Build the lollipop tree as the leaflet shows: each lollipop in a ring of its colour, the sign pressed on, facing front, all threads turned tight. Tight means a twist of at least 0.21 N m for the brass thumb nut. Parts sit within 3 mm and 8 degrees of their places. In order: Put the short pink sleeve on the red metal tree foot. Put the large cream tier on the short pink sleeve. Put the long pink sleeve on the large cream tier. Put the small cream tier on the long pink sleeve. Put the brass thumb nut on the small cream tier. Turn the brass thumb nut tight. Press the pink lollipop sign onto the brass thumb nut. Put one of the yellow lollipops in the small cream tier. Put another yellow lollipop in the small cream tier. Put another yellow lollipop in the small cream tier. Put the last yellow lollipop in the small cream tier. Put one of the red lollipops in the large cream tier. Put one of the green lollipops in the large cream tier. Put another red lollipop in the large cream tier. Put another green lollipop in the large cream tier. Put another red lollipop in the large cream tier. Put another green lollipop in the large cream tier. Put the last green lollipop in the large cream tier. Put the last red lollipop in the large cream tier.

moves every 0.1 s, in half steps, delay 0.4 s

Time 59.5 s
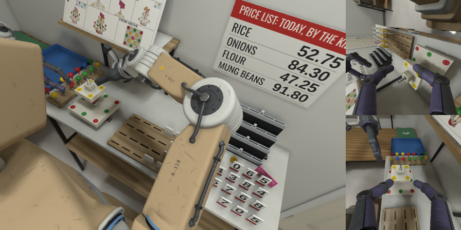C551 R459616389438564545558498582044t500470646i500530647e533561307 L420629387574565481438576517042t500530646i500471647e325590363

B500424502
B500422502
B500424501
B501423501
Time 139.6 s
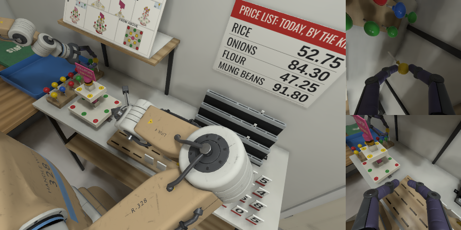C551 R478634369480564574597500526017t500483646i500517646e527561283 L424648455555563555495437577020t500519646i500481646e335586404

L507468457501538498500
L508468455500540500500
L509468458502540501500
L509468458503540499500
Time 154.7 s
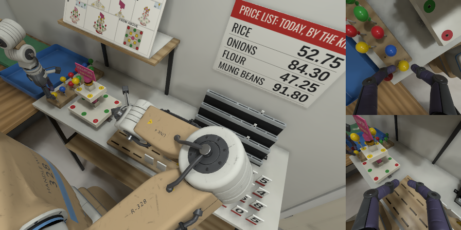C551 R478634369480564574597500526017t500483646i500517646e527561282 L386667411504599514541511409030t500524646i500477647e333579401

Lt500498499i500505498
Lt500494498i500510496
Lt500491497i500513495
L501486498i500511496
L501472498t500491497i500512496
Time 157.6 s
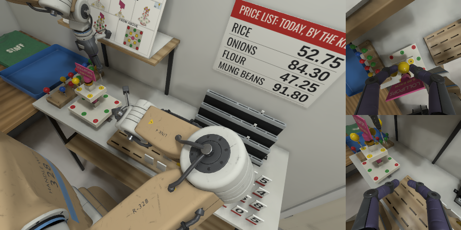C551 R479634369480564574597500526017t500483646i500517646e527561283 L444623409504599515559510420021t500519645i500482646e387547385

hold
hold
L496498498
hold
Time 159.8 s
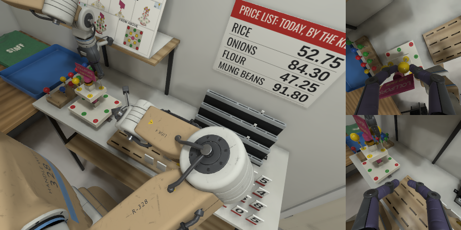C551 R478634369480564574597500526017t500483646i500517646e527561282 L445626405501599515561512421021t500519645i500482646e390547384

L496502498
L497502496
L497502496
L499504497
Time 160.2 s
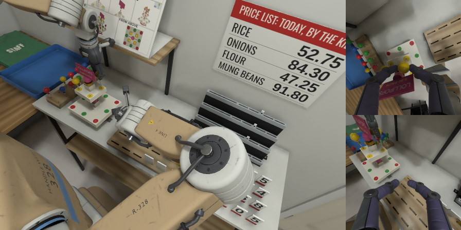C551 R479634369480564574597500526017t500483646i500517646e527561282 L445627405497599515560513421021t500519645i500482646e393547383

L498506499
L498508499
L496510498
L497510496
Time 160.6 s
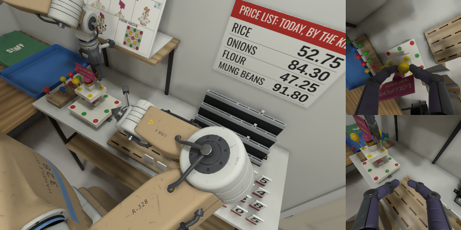C551 R478634369480564574597500526017t500483646i500517646e527561282 L444628405497599515560514421021t500519645i500482646e393548383

L497510496
hold
hold
hold
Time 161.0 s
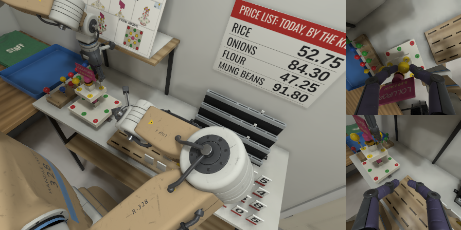C551 R478634369480564574597500526017t500483646i500517646e527561282 L444630405497599515560514421021t500519645i500482646e393549384

L498496499t500496499i500506498
L499494497t500499500i500501500
L499494497t500502500i500498500
L499490497t500504500i500496500
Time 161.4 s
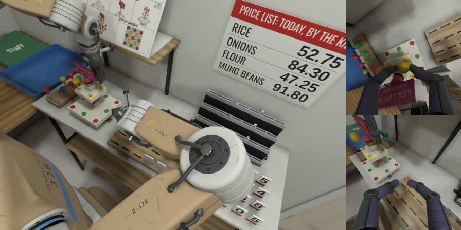C551 R478634369480564574597500526017t500483646i500517646e527561282 L444631405497599515560513421021t500519645i500482646e393549385

L498476499501496498500t500505500i500496500
L497462501499492497500t500503500i500496500
L490458511498484495500t500502500i500497500
L477462525499476493500e479486497
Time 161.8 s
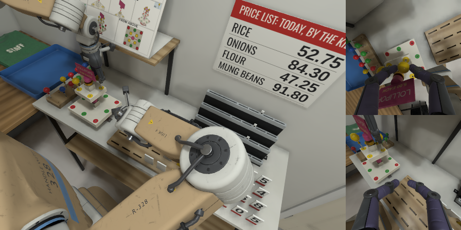C551 R478634369480564574597500526017t500483646i500517646e527561282 L444631405497599515560513421024t500521646i500480647e393549384

L456472537498470490500t500501500e456484508
L436480543499464488500i500499500e435490521
L417494541500462487500
L408508537501462487500
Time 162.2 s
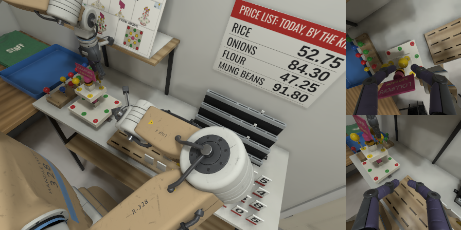C551 R478634369480564574597500526017t500483646i500517646e527561282 L444625406498599514565512425032t500525646i500476646e392547383

L408524532501464489500
L412540528501464489500
L418556524501462489500
L423568524500460491500
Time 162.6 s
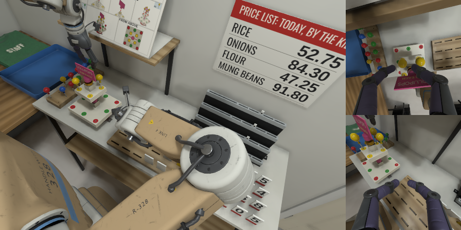C551 R479634369480564574597500526017t500483646i500517646e527561283 L432621414503599513582505443034t500526646i500475646e378545387

L426574527499460493500
L429578533497462492500
L430578536497464492500
L431578539496466494500
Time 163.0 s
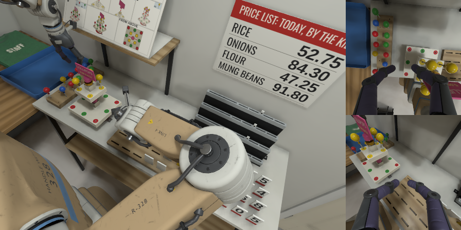C551 R478634369480564574597500526017t500483646i500517646e527561283 L415629421508599515594497466035t500526646i500474647e358551395

L434574538498468495500e456570515
L439570536498472495500e459572512
L452558528497478496500e472560509
L468544521499486497500e484544506
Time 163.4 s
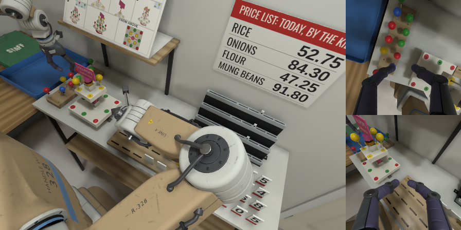C551 R478634369480564574597500526017t500483646i500517646e527561283 L400646429510598515599491493035t500526646i500474647e344564400

L487526509501492498500
L495514502
L498504499500498500500
L501500498
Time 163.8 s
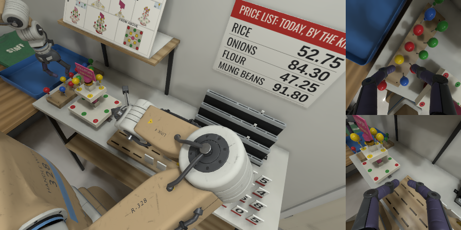C551 R478634369480564574597500526017t500483646i500517646e527561283 L387661437510598514598488513035t500526646i500474647e335577402

hold
hold
hold
hold
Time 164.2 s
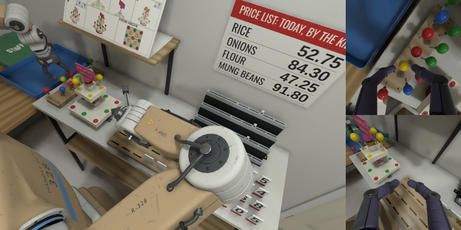C551 R478634369480564574597500526017t500483646i500517646e527561282 L385665438510598514598487517035t500526646i500474647e334581402

hold
L502496496
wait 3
L501506498t500496500i500505500
L503516499
L503514499t500496500i500505500
Lt500496500i500505500
Lt500496500i500505500
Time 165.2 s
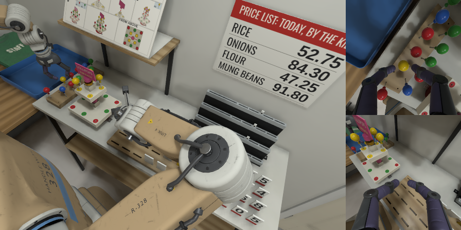C551 R478634369480564574597500526017t500483646i500517646e527561283 L386666438510598514598487517035t500526646i500474647e334581402

Lt500501500i500502500
Lt500498499i500505498
Lt500494498i500509497
L499494497t500491497i500512495
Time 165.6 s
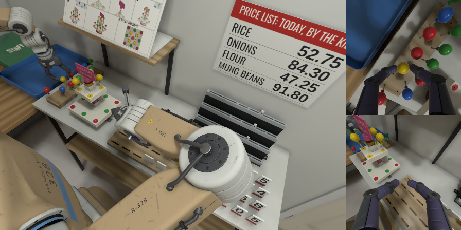C551 R478634369480564574597500526017t500483646i500517646e527561283 L386668439510598514598487517025t500521646i500480647e335582403

L499482497t500491497i500511496
L500470496t500491497i500512496
L501464494
L503464488501502498500
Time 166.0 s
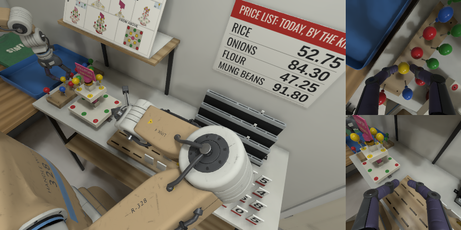C551 R478634369480564574597500526017t500483646i500517646e527561283 L386668439510598514598487517022t500521646i500482646e335582403

L512468466501506494500
L522474444500510491500
L531472442500510491500
L537466449500508491500
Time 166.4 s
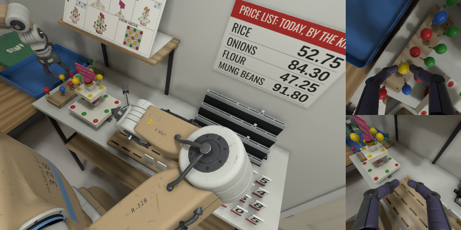C551 R478634369480564574597500526017t500483646i500517646e527561282 L386664439511598514598487517021t500520645i500482646e334580402

L543458454500508491500
L546454453498506490500
L550448440498506490500
L551442424499508493500
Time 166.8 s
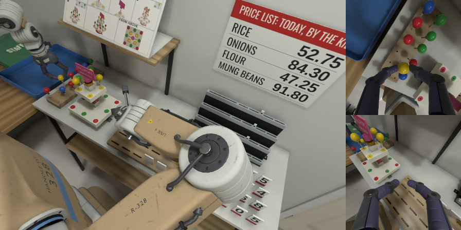C551 R478634369480564574597500526017t500483646i500517646e527561282 L390659430517598514598482512021t500520645i500482646e330580400

L542432414499508497500
L537424411498506499500e526434486
L534422412496506503500e534420478
L536426418497506505500
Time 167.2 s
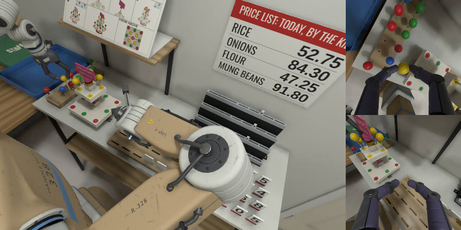C551 R478634369480564574597500526017t500483646i500517646e527561283 L400650420524596513597475508021t500520645i500482646e332577400

L553434428498504508500
L576444441499504511500
L596462461500504513500
L602478479501504512500e626454479
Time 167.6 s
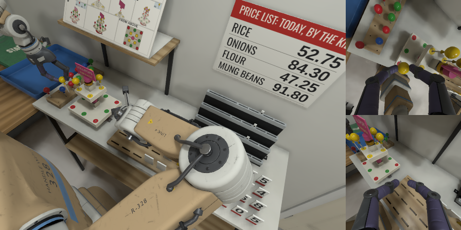C551 R478634369480564574597500526017t500483646i500517646e527561282 L407636403525596511597475503021t500520645i500482646e337564397

L584492495501502507500e597470477
L562500505502502505500e571478476
L534504507e543492487
L518504504502500501500
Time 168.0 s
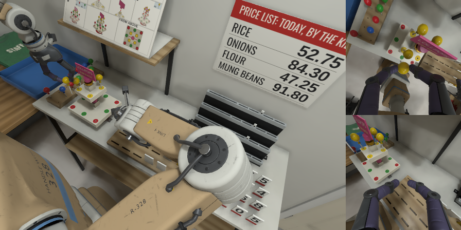C551 R478634369480564574597500526017t500483646i500517646e527561283 L421625391518598511598482500021t500520645i500482646e356550393

L506502501
hold
hold
hold
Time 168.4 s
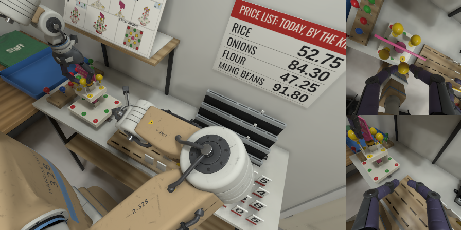C551 R478634369480564574597500526017t500483646i500517646e527561283 L435625391513599512599488499021t500520645i500482646e372545388

hold
hold
L498498499
hold
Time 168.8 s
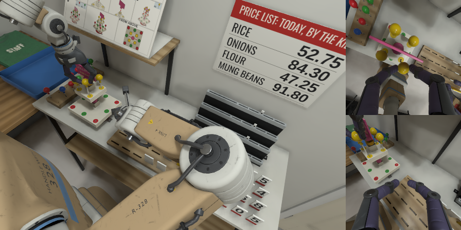C551 R478634369480564574597500526017t500483646i500517646e527561283 L436625392513598512599488499021t500520645i500482646e374545388

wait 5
L497500496504500497500
L497502496507500494500
L497504496507500494500
L499504497
L499504497
L499504497
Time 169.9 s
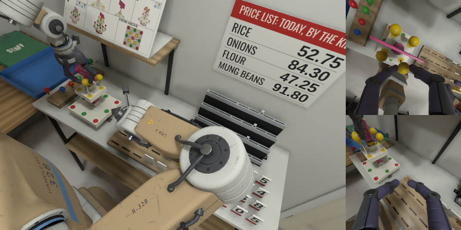C551 R478634369480564574597500526017t500483646i500517646e527561283 L436626392514598514599486499021t500520645i500482646e373545389

hold
L499502497
L499504497
L499506497
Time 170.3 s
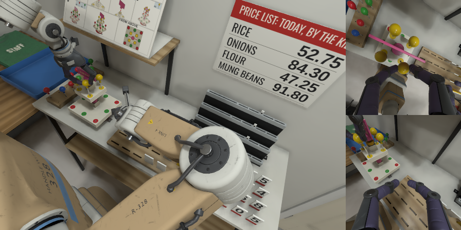C551 R478634369480564574597500526017t500483646i500517646e527561283 L436627392516598516599485498021t500520645i500482646e372546389

L499508497
L499508497
L499508497
L499508497
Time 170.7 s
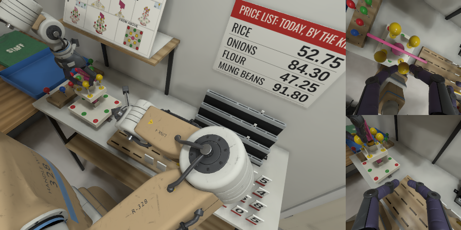C551 R478634369480564574597500526017t500483646i500517646e527561283 L436628392515598516599485498021t500520645i500482646e373546390

L499508497
hold
hold
hold
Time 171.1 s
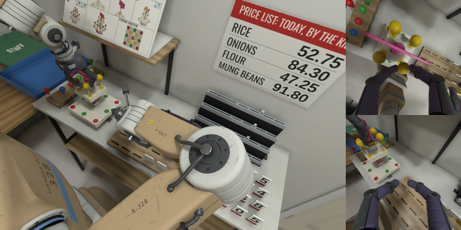C551 R478634369480564574597500526017t500483646i500517646e527561283 L436630392515598516599485498021t500520645i500482646e373547390

hold
hold
hold
L497496496t500495498i500506498
